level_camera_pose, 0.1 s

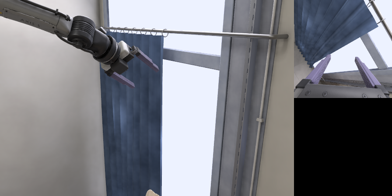R -13 159 759, 56 55 61, 78 -59 -19, 80. Camera 1334, 0 28 96, 100 0 0
R497540440556555561578441481080

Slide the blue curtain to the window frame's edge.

done
